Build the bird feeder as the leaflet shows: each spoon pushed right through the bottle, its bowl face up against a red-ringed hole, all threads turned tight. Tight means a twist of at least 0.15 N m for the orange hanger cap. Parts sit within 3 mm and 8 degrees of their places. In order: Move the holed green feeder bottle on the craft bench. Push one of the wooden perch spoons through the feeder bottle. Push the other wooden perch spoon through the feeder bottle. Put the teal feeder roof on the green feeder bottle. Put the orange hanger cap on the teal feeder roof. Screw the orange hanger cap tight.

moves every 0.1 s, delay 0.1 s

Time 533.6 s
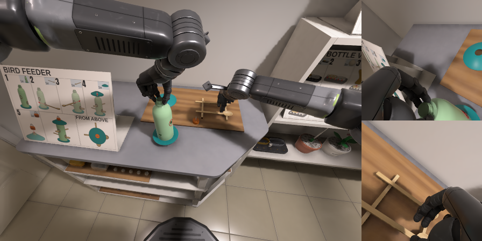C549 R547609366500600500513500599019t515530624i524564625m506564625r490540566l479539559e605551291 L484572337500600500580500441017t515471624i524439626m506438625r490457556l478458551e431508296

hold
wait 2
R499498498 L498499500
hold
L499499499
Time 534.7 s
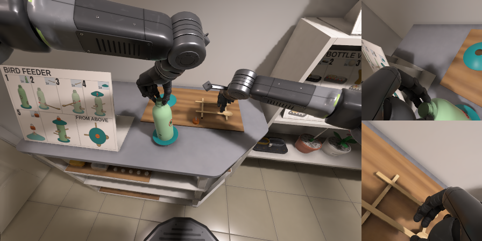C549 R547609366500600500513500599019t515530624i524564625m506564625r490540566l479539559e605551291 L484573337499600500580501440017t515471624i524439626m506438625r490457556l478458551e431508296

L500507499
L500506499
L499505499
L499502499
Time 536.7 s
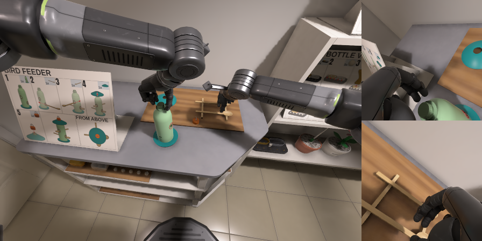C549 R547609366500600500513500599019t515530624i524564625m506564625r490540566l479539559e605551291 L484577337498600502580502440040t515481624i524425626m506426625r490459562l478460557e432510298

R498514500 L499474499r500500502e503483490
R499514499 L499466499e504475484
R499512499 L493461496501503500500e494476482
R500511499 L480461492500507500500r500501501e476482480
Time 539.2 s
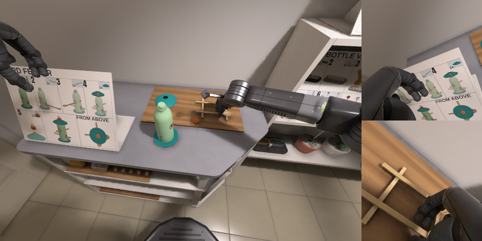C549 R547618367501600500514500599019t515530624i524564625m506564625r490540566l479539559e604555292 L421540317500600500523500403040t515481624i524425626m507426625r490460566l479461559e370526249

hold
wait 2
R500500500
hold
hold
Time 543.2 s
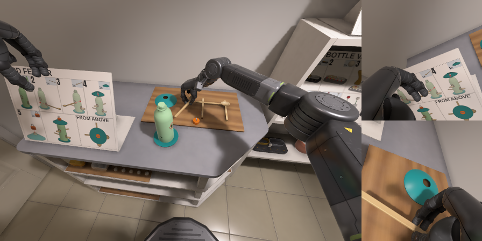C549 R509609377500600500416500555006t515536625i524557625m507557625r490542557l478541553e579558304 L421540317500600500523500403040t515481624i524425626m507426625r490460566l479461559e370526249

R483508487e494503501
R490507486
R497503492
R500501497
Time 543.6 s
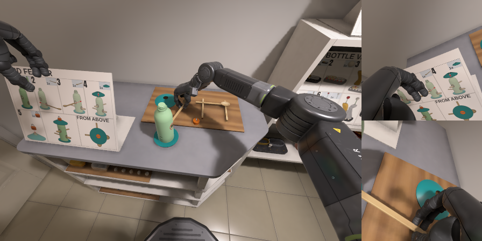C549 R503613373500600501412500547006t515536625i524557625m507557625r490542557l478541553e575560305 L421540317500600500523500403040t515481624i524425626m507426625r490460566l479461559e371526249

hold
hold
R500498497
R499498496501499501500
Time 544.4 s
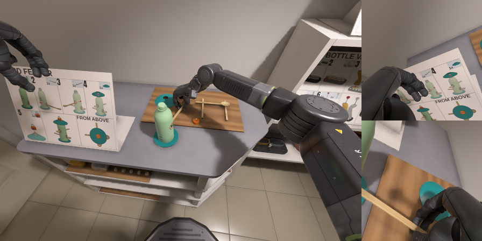C549 R501613371500600501411499546006t515537624i524558625m506558625r490542557l478541553e577561304 L421540317500600500523500403040t515481624i524425626m507426625r490460566l479461559e370526249

R498499494
R498499494
R498498493
R497498492
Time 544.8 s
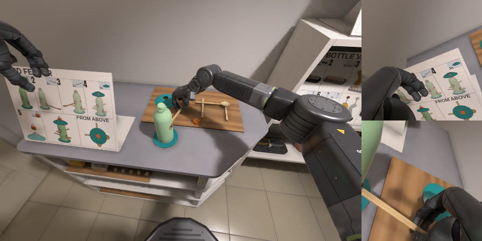C549 R500613369500600501411499546006t515537624i524558625m506558625r490542557l478541553e577561304 L421540317500600500523500403040t515481624i524425626m507426625r490460566l479461559e371526249

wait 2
R501499499
hold
R501499499
R504497502501498503500
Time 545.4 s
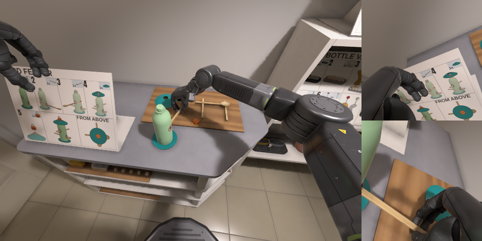C549 R500613367500600501411499546006t515537624i524558625m506558625r490542557l478541553e578560304 L421540317500600500523500403040t515481624i524425626m507426625r490460566l479461559e371526249

R507495504502497505500
R509494506502496507500
R508494506501496507500
R507494506501496506500
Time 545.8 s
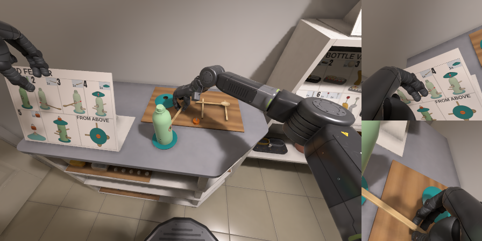C549 R502612369492600503410492542006t515537624i524558625m506558625r490542557l478541553e580563303 L421540317500600500523500403040t515481624i524425626m507426625r490460566l479461559e370526250

R507495505502496505500
R505496503502498504500
R503498500
hold
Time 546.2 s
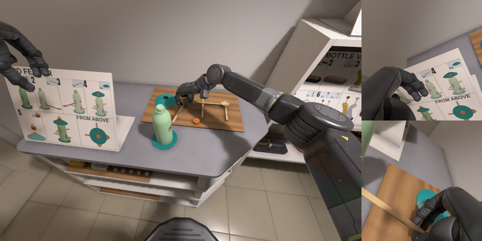C549 R503610371486599504409485538006t515537624i524558625m506558625r490542557l478541553e582565302 L421540317500600500523500403040t515481624i524425626m507426625r490460566l479461559e370526249

hold
R500499497500500501500t500507498i500496499m500496498
R499499495501500502500
R499499495
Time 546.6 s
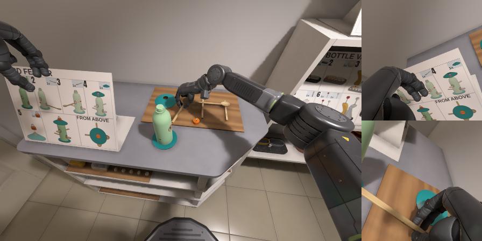C549 R503610371486599504409485538006t515537624i524558625m506558625r490542557l478541553e582565302 L421540317500600500523500403040t515481624i524425626m507426625r490460566l479461559e370526249

R499498495501501502500
R499498494
R499499494
R498499494e503496500
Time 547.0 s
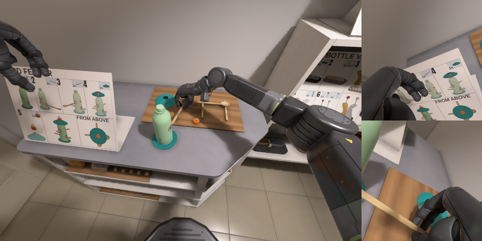C549 R502610369483598506410482539006t515536624i524558626m506557625r490542557l478541553e584566301 L421540317500600500523500403040t515481624i524425626m507426625r490460566l479461559e370526249

R498499493
R499498493
R499499493
R498499493
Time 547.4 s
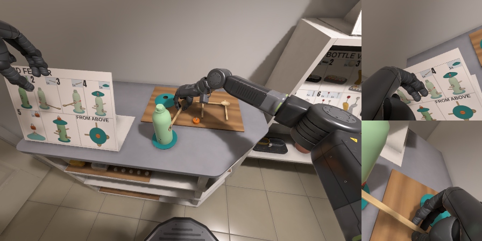C549 R501610366483598506410482539006t515536624i524558626m506557625r490542557l478541553e586565300 L421540317500600500523500403040t515481624i524425626m507426625r490460566l479461559e370526249

R498499493
R499499495
hold
hold
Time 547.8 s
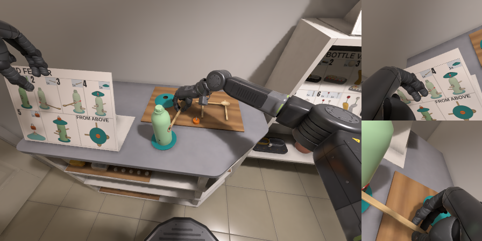C549 R500610365483598506410482539006t515536624i524557625m506558625r490542557l478541553e587565300 L421540317500600500523500403040t515481624i524425626m507426625r490460566l479461559e370526249

hold
R499498497501500500500
R498498494502501501500
R497498492
R497499490
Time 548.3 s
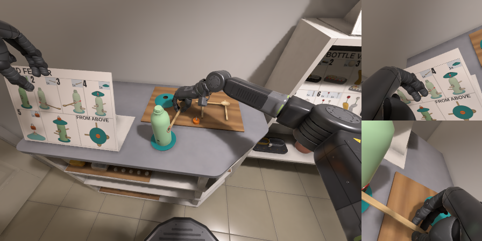C549 R500610364483598507410482539006t515536624i524557625m506558625r490542557l478541553e587565300 L421540317500600500523500403040t515481624i524425626m507426625r490460566l479461559e371526249

R496499489
R496499489
R496499488
R496499488
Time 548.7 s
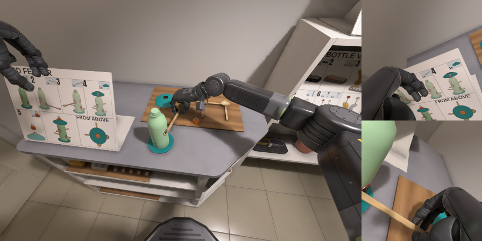C549 R498610360482598508410481540006t514536624i524557625m506558625r490542557l478541553e589564299 L421540317500600500523500403040t515481624i524425626m507426625r490460566l479461559e370526249

R496499488
R495498489
R496498489
R497499490
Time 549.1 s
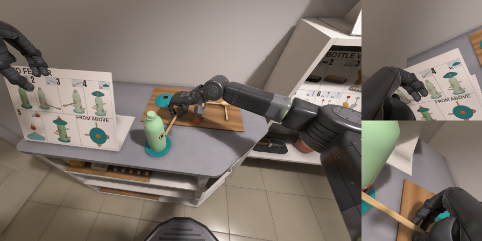C549 R496610355482598507410481540006t514536624i524557625m506558625r490542557l478541553e590564299 L421540317500600500523500403040t515481624i524425626m507426625r490460566l479461559e370526249

hold
R500499497
Rt502508498m500496499
hold
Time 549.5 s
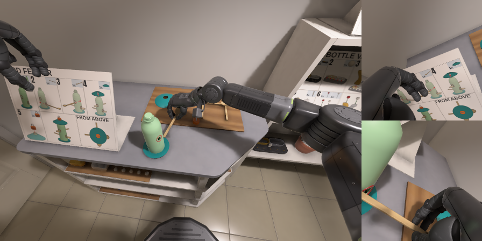C549 R495610353482598507410481540006t514536624i524557625m506558625r490542557l478541553e591564299 L421540317500600500523500403040t515481624i524425626m507426625r490460566l479461559e370526249

R501499499500501500500
hold
R501499498500502500500
R502499498500502500500e501494500
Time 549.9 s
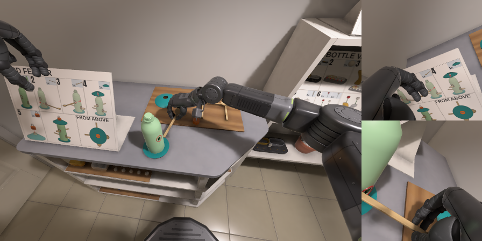C549 R495610353483598507410481540006t515536625i524557625m506558626r490542557l478541553e591564299 L421540317500600500523500403040t515481624i524425626m507426625r490460566l479461559e370526249

R502498498500503500500e502494500
R502498498500503500500
R502499497500503500500
R502498498500502500500
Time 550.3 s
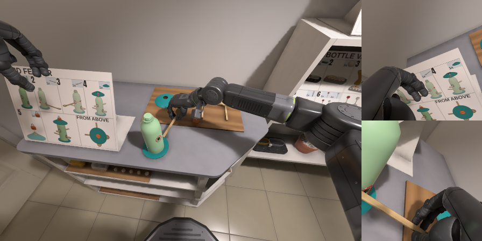C549 R495610352483598508412481544006t515536625i524557625m506558626r490542557l478541553e592562299 L421540317500600500523500403040t515481624i524425626m507426625r490460566l479461559e370526250

R502499498500502500500
R502499498500502500500
R502499498500503500500
R502499498
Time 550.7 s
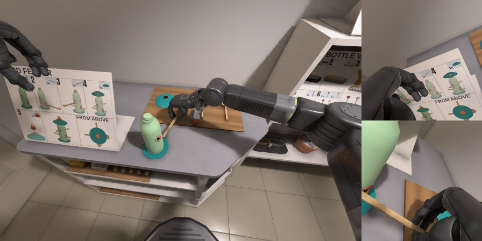C549 R496610352483598508413481546006t515536625i524557625m506558626r490542557l478541553e592561298 L421540317500600500523500403040t515481624i524425626m507426625r490460566l479461559e370526249

R502499497500502500500
R502499498500503500500
R502499498500503500500
R502499498500502500500
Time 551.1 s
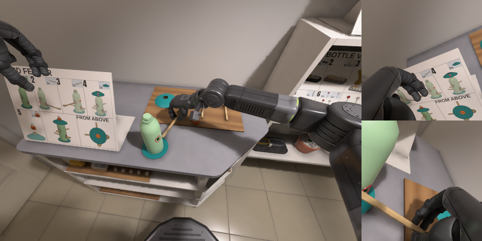C549 R496610351484598509415482550006t515536625i524557625m506558626r490542557l478541553e593561298 L421540317500600500523500403040t515481624i524425626m507426625r490460566l479461559e370526249

R502499497500502500500
R502499498500503500500
R501498498
R501498498500502500500
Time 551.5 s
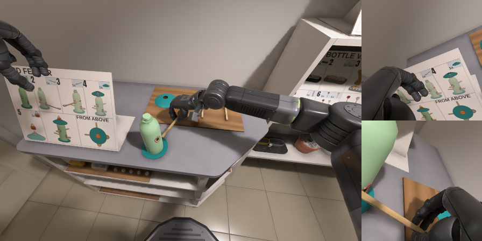C549 R497610351484598509417482553006t515536625i524557625m506558626r490542557l478541553e594561298 L421540317500600500523500403040t515481624i524425626m507426625r490460566l479461559e370526249

R502499497500503500500
R502499497500503500500
R502499498500502500500
R502499498500502500500
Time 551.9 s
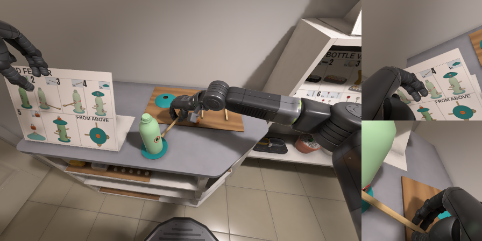C549 R497610350485598510419482556006t515536625i524557625m506558626r490542557l478541553e594561297 L421540317500600500523500403040t515481624i524425626m507426625r490460566l479461559e370526249

R502499498500502500500
R502499497500503500500
hold
R502499498500502500500
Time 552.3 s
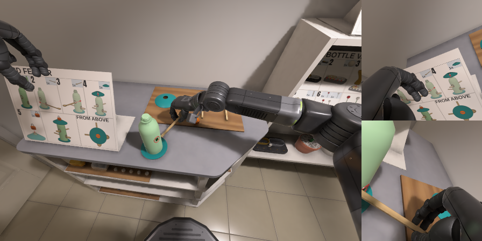C549 R498610350485598510421482558006t515536625i524557625m506558626r490542557l478541553e595561297 L421540317500600500523500403040t515481624i524425626m507426625r490460566l479461559e370526249

R502498498500503500500
R502499498500503500500
R502499498500502500500m500495498
R502499498500502500500
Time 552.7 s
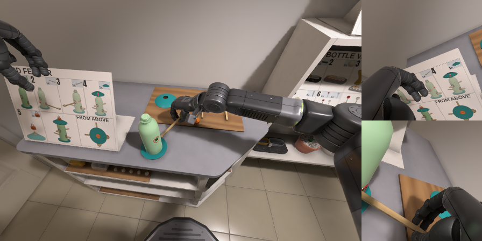C549 R498610349486598510423482561006t515536625i524557625m506558626r490542557l478541553e595561297 L421540317500600500523500403040t515481624i524425626m507426625r490460566l479461559e370526250

R502498498500503500500
R502499497
R502499497500502500500
R501499497500502500500
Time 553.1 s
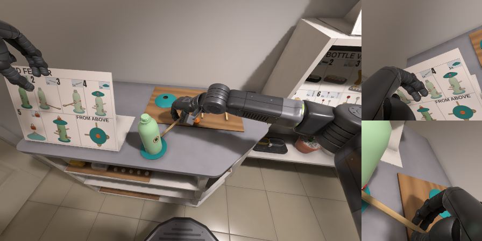C549 R499610349486598511425482564006t515536625i524557625m506558626r490542557l478541553e596561297 L421540317500600500523500403040t515481624i524425626m507426625r490460566l479461559e370526250

R500498498500502500500
R499499497
R499499496
R499499496
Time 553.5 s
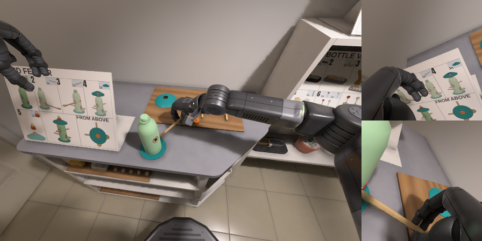C549 R499610348486598511426483565006t515536625i524557625m506558626r490542557l478541553e596562297 L421540317500600500523500403040t515481624i524425626m507426625r490460566l479461559e370526250

R499498497
R498499497
R498499496
R498499496e498497501
